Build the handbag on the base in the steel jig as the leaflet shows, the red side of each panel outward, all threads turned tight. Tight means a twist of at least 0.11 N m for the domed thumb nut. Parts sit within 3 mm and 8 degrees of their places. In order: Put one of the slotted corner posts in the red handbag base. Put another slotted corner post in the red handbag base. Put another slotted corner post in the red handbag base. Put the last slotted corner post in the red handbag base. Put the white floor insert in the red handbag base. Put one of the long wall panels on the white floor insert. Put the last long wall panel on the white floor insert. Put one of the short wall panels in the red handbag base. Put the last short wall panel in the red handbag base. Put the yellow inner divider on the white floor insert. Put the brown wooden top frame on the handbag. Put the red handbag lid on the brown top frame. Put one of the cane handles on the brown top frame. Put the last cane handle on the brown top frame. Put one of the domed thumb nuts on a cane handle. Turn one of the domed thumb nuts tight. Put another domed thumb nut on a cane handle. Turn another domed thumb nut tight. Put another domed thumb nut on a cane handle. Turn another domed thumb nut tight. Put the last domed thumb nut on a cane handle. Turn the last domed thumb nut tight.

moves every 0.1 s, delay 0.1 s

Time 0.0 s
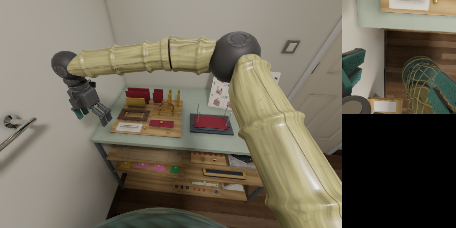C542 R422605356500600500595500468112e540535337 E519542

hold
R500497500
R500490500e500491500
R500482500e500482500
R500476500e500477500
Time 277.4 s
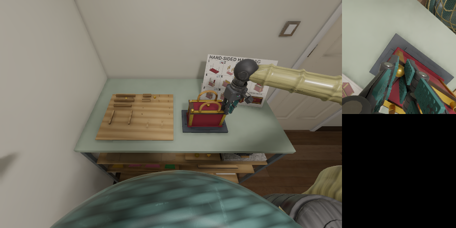C551 R575640371499600501406499466013e673573301 E490551

hold
R499499500500499500510
R499499500500499500505
hold
hold
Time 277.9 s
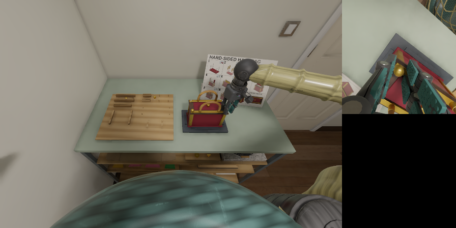C551 R575640371499600501406499465020e673573301 E490551

hold
hold
R500489499
R499476500
R498462500
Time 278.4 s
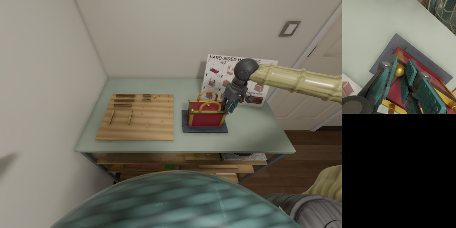C551 R575638370499600501406499465018e674573301 E490551

R496453502500499500500
R483452509500495500500
R468459518499490500526e478483538
R454478527499485499500e470486551
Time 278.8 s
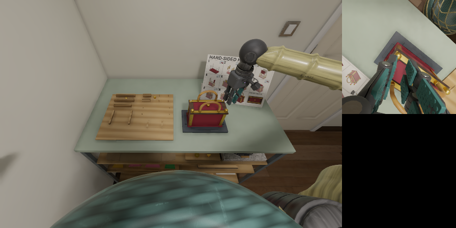C551 R572620372498600502407499462018e672568304 E490551

R445497531500482499500
R442507532500481500500
R442509532500481500500
R442509532501481500500
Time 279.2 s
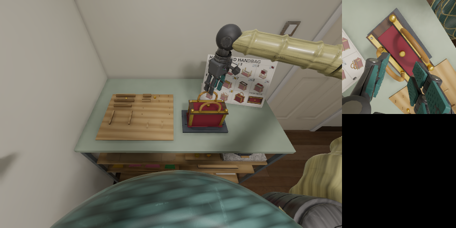C551 R550615384499600500420499440044e656562327 E490551

R442510532501481500500e450499547
R442510532501481500500e450502543
R443510532501481501500e447503540
R443509533501481501500e447502536
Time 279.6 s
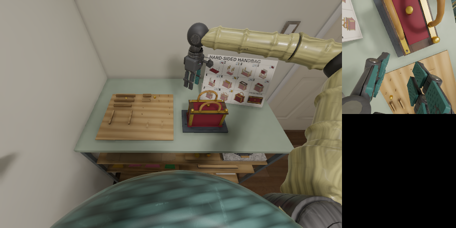C551 R525619399500600500440500420044e634560348 E490551

R442510532501481500500e446505533
R442511532501481500500
R443514531501481500500
R446520530501482501500
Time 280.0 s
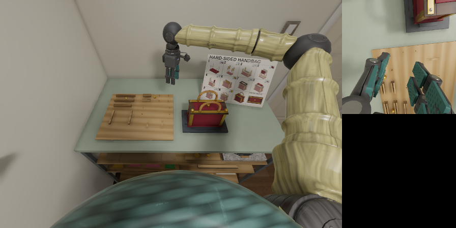C551 R500623413500600499465499406044e609562363 E490551

R449527528501483501500
R457535524501485500500
R466539519501488500500
R476541514502492501500e474526507
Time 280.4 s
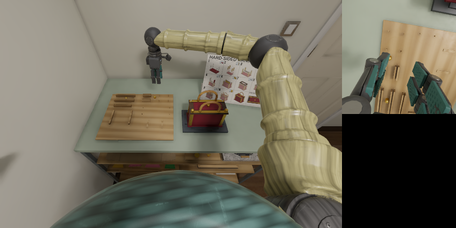C551 R479633425500600499490499400044e585567372 E490551

R484541509502495501500
R490542506501496500500
R493540503
R497532501501499500500
